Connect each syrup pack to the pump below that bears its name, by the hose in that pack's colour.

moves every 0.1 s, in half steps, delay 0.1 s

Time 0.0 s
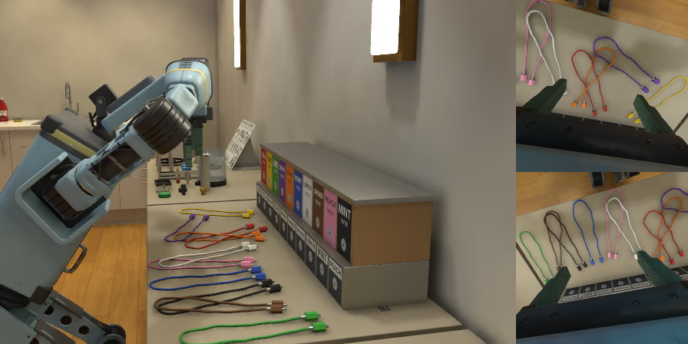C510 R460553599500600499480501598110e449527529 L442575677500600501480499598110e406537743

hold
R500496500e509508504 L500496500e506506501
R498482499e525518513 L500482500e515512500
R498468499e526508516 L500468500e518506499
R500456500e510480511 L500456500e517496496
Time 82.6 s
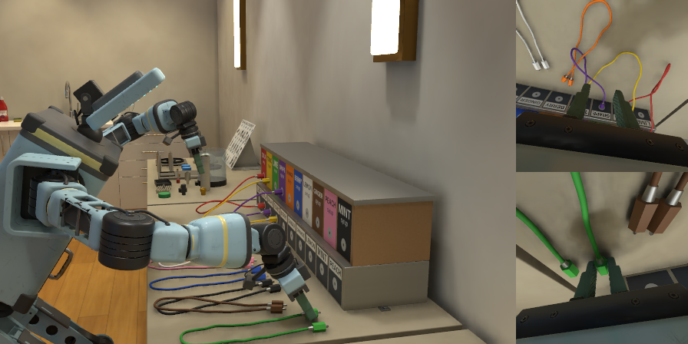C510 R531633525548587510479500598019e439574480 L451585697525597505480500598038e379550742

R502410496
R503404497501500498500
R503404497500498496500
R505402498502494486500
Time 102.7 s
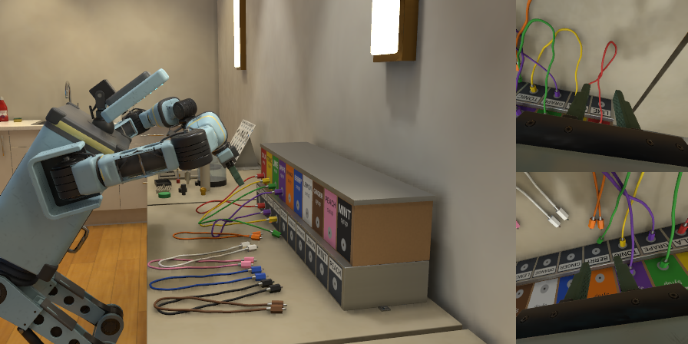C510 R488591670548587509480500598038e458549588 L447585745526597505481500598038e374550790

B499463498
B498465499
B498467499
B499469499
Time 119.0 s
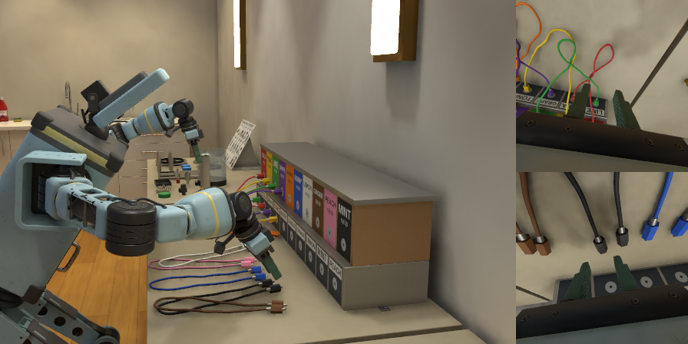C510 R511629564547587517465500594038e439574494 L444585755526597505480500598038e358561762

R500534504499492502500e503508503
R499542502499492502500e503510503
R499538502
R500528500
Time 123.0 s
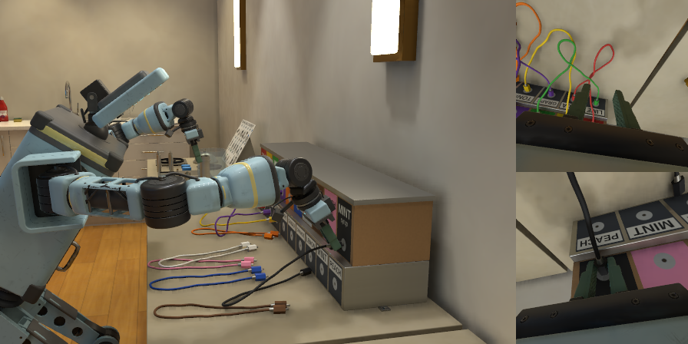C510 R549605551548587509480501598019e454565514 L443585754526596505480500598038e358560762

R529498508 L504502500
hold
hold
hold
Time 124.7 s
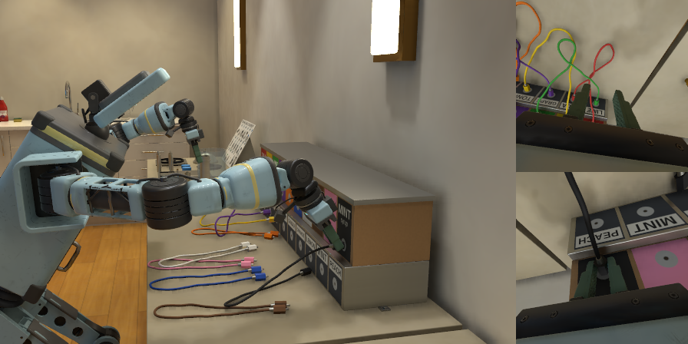C510 R550605551550586509480501598022e453565512 L444585755526597505480500598038e358560762

hold
hold
hold
hold
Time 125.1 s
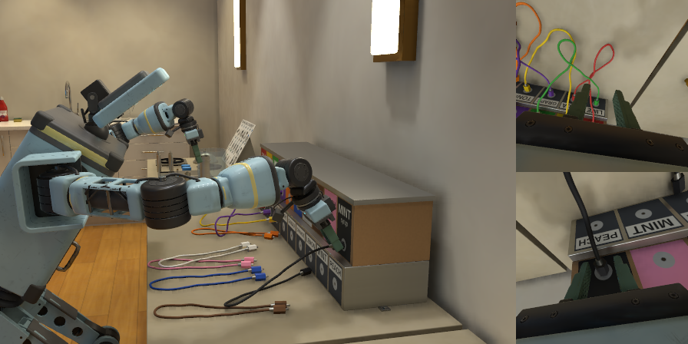C510 R549605551549586509480501598038e453565512 L444585755526597505480500598038e358560762

R486480496
R472460499
R461458520501498498500
R455476548500494500500
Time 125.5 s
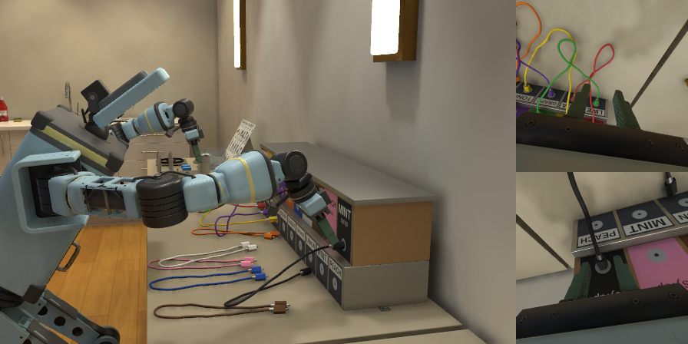C510 R545599552550586509480501598038e451564510 L444585754526597505480500598038e358560762

R464508567499486502500
R477534579500480500500
R486550583502478501500e515514522
R489554580502480501500
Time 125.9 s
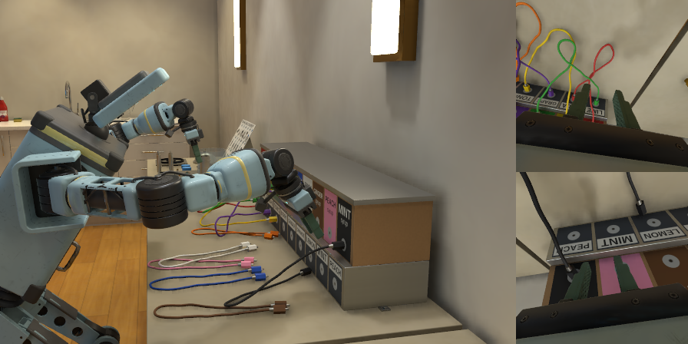C510 R538604569548586516467501594038e452565511 L444585755526597505480500598038e358561762

R489554580500480500500
R488556578499478502500
R489560571499478502500
R490566563502480501500
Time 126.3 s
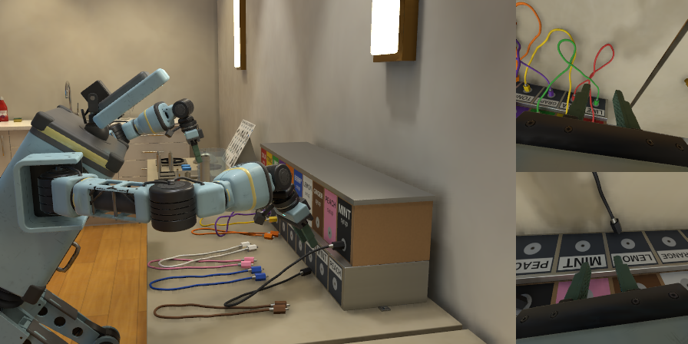C510 R535616586544587523452500588038e457570518 L444585755526597505480500598038e358561762

R495564541502486501500
R498554519500492500500
R499530506
hold
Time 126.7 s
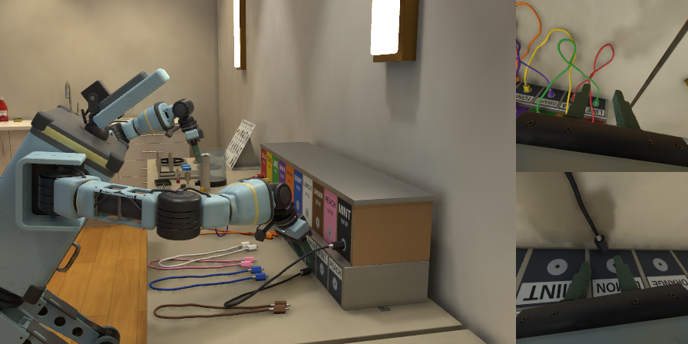C510 R534628592542587527446500584038e458575522 L444585754526597505480500598038e358561762

hold
R499512502500504500500
R500524504500508500500
R500536504500510500500
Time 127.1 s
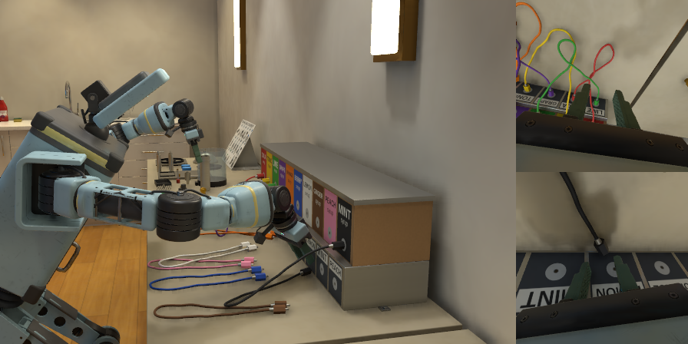C510 R534630592543587526449500586038e458576522 L444585754526597505480500598038e358561762

R501540503499510502500
R501538503
R502528501
R500516500
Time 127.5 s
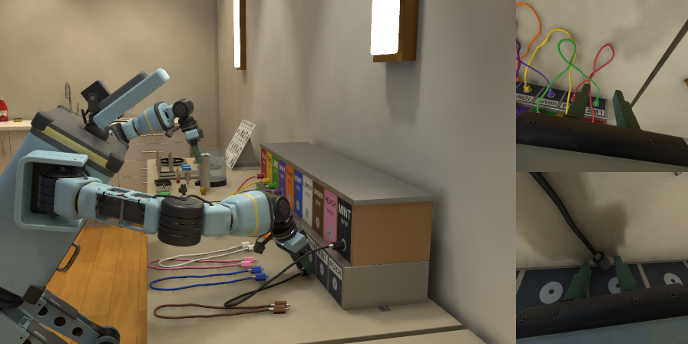C510 R535637593543587523452500588038e459579524 L444585755526597505480500598038e358561762

hold
R500500500
R500500500498500499462
hold
hold
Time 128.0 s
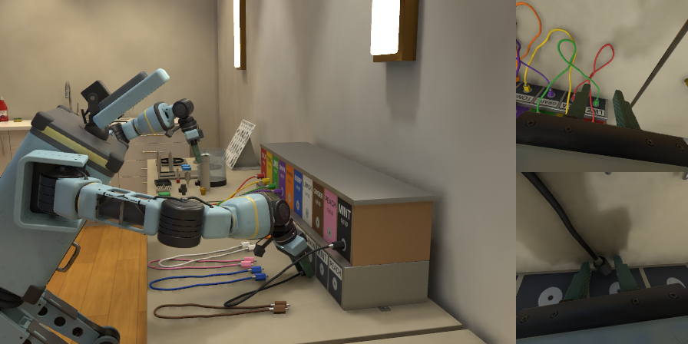C510 R535639593543587523452501588038e459580525 L444585755526597505480500598038e358561762

hold
hold
hold
hold
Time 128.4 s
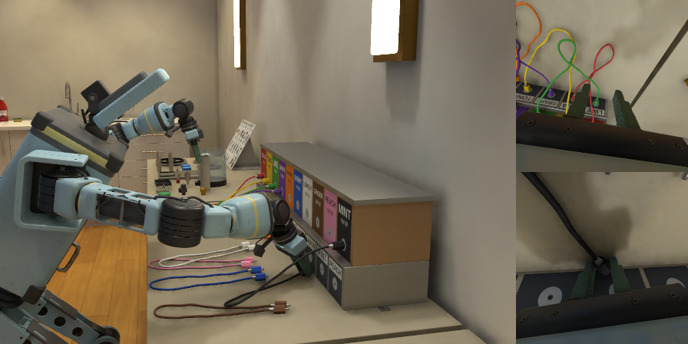C510 R534639593543587523452501588019e459580525 L444585755526597505480500598038e358561762

hold
hold
hold
R491478496
R481454494500502500500
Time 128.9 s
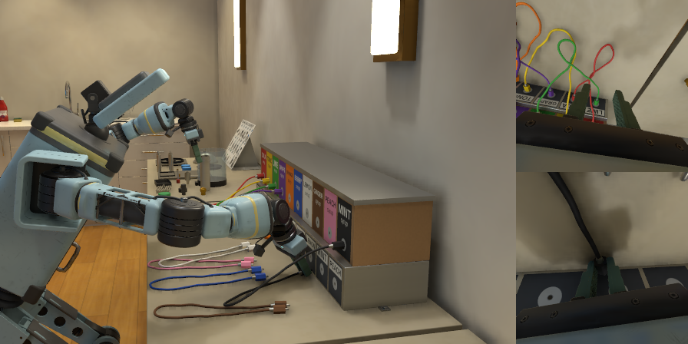C510 R534637593543587523452501588017e458579524 L444585755526597505480500598038e358561762

R473430491502508501500e493460475
R472418484502516501500
R478414471500520500500
R483420458499522502500
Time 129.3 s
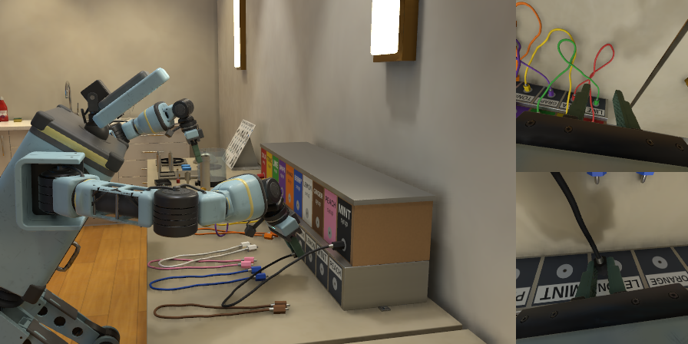C510 R529622590545587520460500592017e457573519 L444585755526597505480500598038e358560762

R484434436499522502500
R482460425500520500500
R487508434500512500500
R497550455
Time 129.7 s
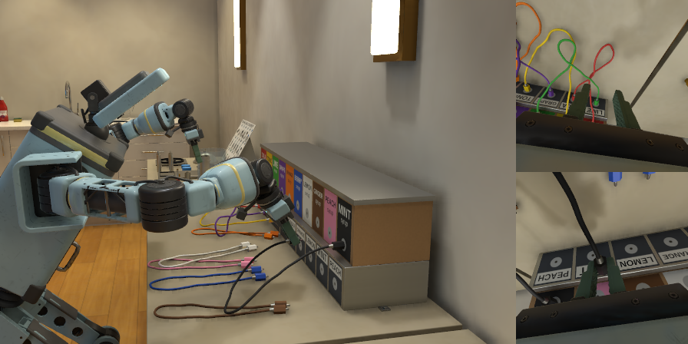C510 R525612575548587512475500597017e451567508 L443585754526596505480500598038e358561762

R519574482500502500500
R541576500
R548562510
R544542510
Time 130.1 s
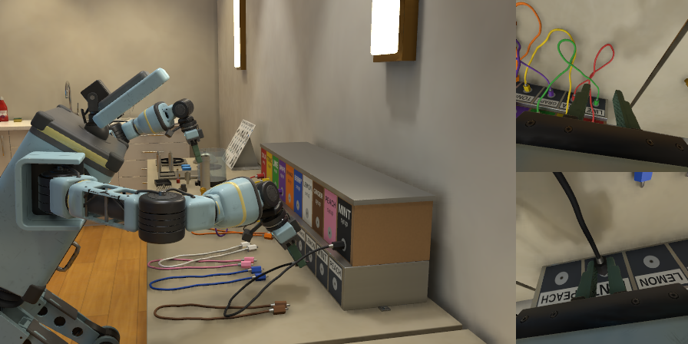C510 R530626573547587512476500597017e451573509 L444585755526597505480500598038e358561762

R526520505
R508506501
hold
hold
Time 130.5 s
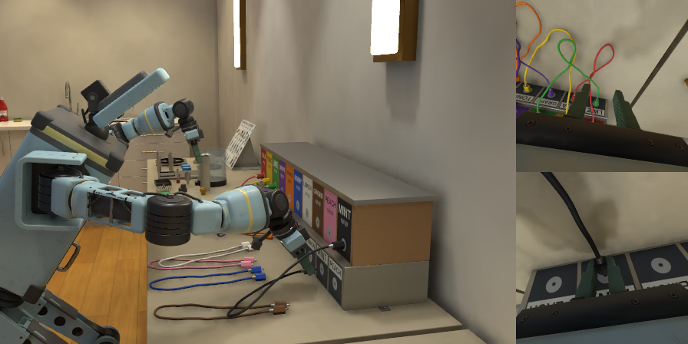C510 R535630574548587512476500597017e454575514 L444585754526597505480500598038e358561762

R506500502497502501500
R511500505497504503500
R515498506
R515498504
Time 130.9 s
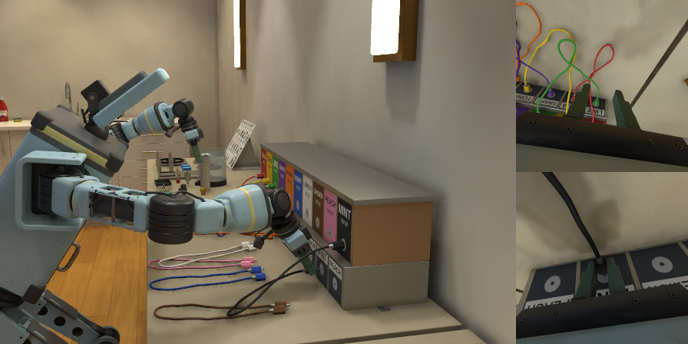C510 R537630575547588510477501597017e455575516 L444585755526597505480500598038e358561762

R516498503
R520500504
R527500507
R531498509
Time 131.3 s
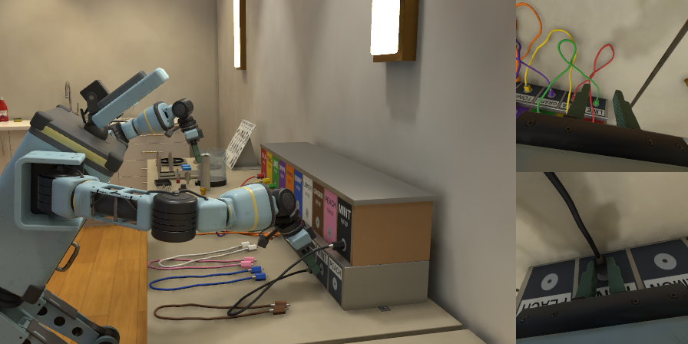C510 R539630574546589509478502597017e456575519 L443585754526596505480500598038e358561762

R529498508
R527500507
hold
hold
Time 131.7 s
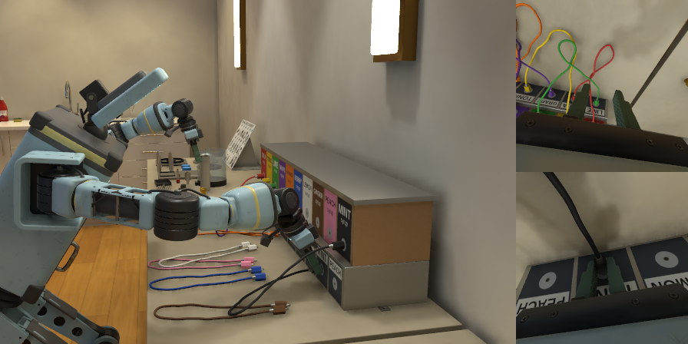C510 R540630575545589509478502597017e458575521 L443585754526596505480500598038e358561762

R527498507
R531498509
hold
R527498507
R511498505
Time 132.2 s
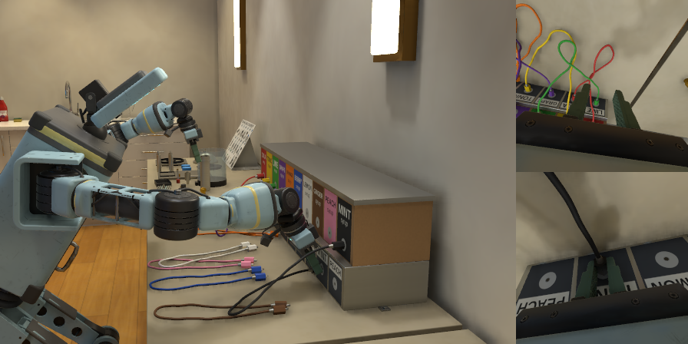C510 R540630575544589508478502597017e458575521 L443585754526596505480500598038e358561762

R493498501e492494479
R490498502e491492481
hold
R492498503
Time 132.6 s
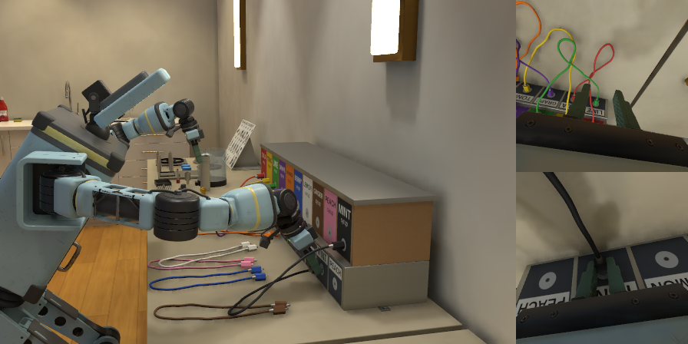C510 R540630575547588509478502597017e457574519 L444585755526597505480500598038e358560762

hold
R490498502502498501521
R490498502
hold
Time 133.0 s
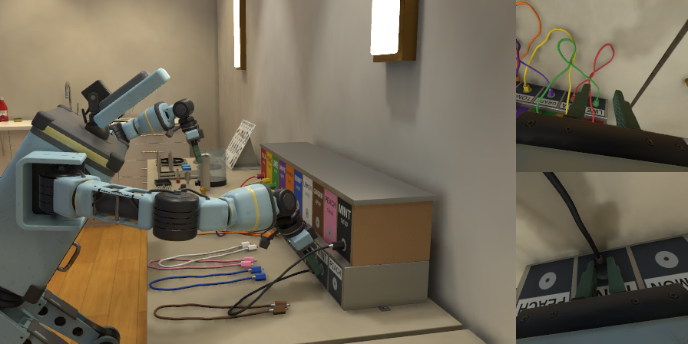C510 R539630575547587510477501597029e456574518 L444585755526597505480500598038e358560762

hold
hold
hold
hold
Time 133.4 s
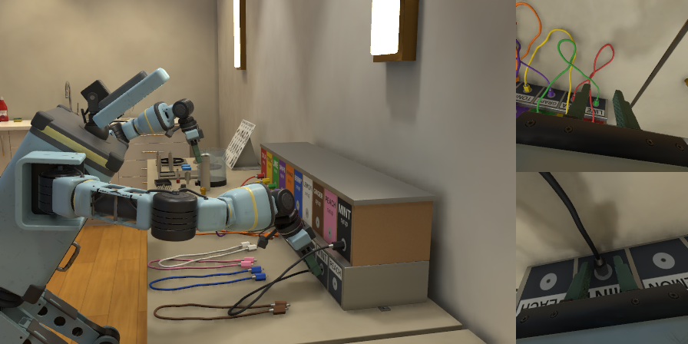C510 R539630575547588510477501597038e456574518 L444585755526597505480500598038e358560762

R486478498
R468456499
R446444509499502497500
R429448524500504496500
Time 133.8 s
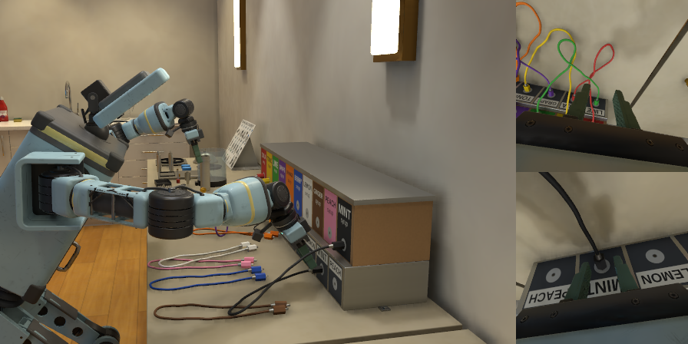C510 R532622576548587510478501597038e454571513 L444585754526597505480500598038e358560762

R421466542502508490500
R420484555504510486500
R420500564504510485500
R421506566504510485500
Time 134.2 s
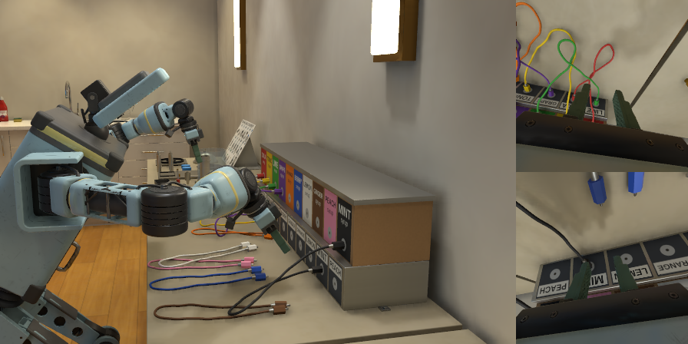C510 R517617585556582509483501599038e452570511 L444585755526597505480500598038e358560762

R423508567503510484500
R426508566503512484500
R426518566503512484500
R431528559502510486500e527522568
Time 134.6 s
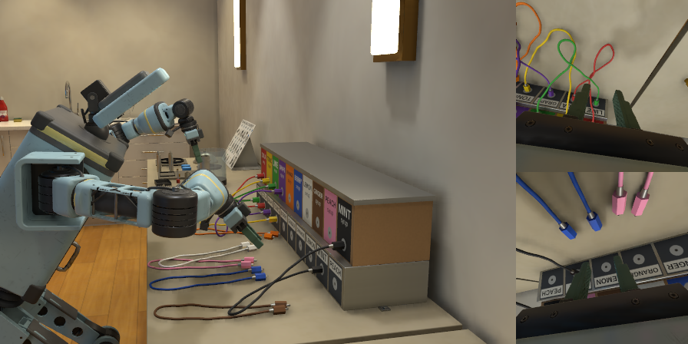C510 R500619599567574506492500600038e456573518 L444585755526597505480500598038e358560762

R452540540500508489500
R475546522501504494500
R492532508
R497512501
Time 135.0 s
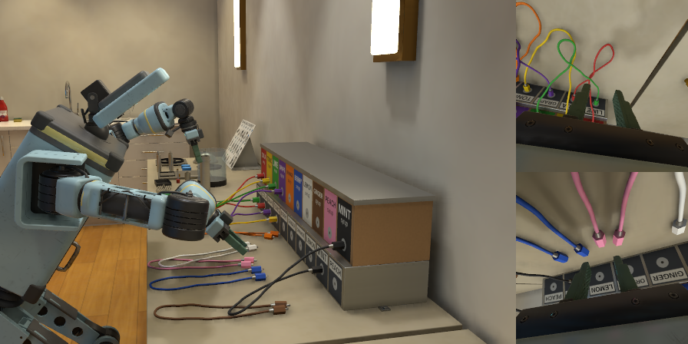C510 R491627607572569503496500600038e461579529 L444585755526597505480500598038e358560762

hold
R500500500
R500502500500500500489
R500510500
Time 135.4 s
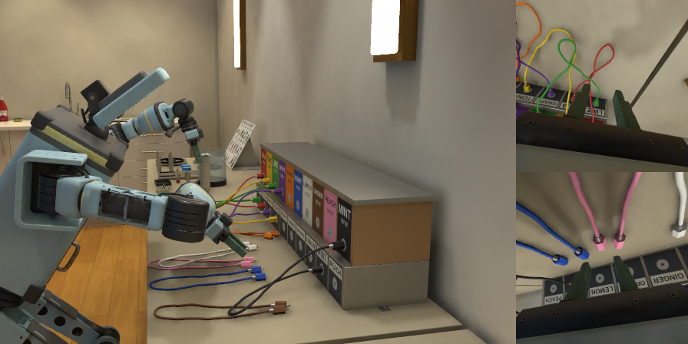C510 R491628607572569503496500600035e460579530 L444585755526597505480500598038e358560762

R497522501499500502500
R497534503
R497540501
R500536500500502500500
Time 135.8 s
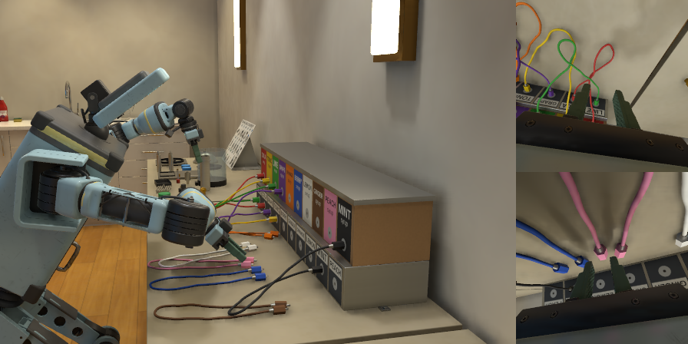C510 R491633608572570503496500600027e460582530 L444585755526597505480500598038e358560762

R500528500498502499473
R502516501
R501504503
hold
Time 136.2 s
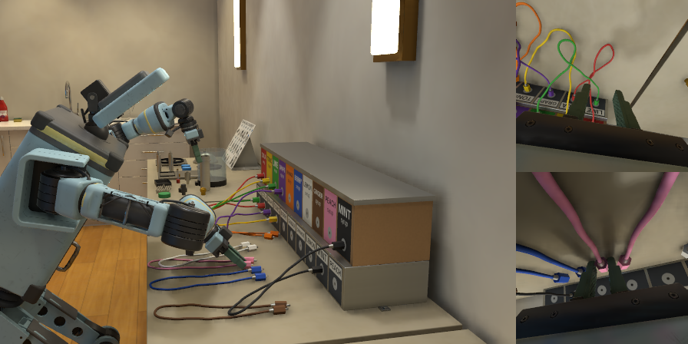C510 R491638608572569501497501600019e460585532 L443585754526596505480500598038e358560762

hold
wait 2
R506478496502498501500
R510448491
R514420487500496500500
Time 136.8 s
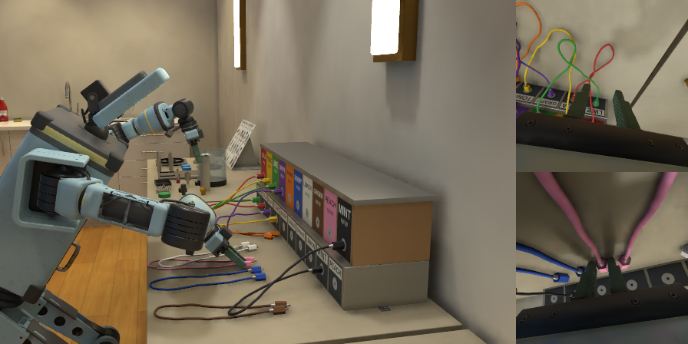C510 R491636607572570502497501600019e460584531 L444585755526597505480500598038e358561762

R517404481500496500500
R518398477500496500500
R518398477500496500500
R518398477500496500500
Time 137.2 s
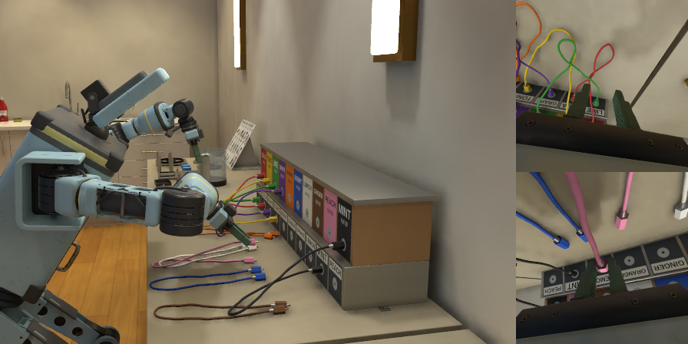C510 R495614603572570505493500600019e459570523 L444585755526597505480500598038e358560762

R519398476
R519400471500498500500
R520402469500496500500e480448470
R526406461500496500500
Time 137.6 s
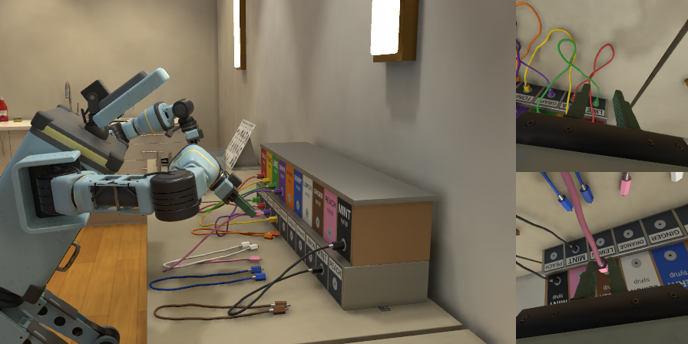C510 R499592597571570506491500600019e455559516 L444585755526597505480500598038e358560762

R529412452500496500500
R532424440500496500500
R535432428500496500500
R538444421501496498500
